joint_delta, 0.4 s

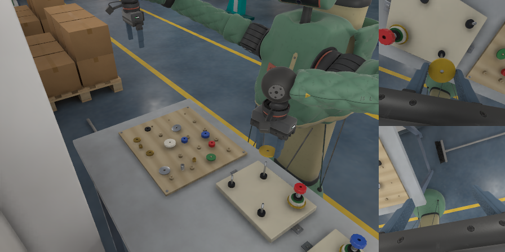R joints 125 64 -100 112 -68 104 -131, 645 -367 1091, 0 0 -100, 0 -100 0, 110. L joints 143 68 -131 131 110 -86 71, 546 340 954, 0 0 -100, 26 -97 0, 49. Torso joints 466. Camera 1048 765 1497, -40 -70 -59, -86 52 -3

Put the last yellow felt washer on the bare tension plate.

L447515535507472498509496
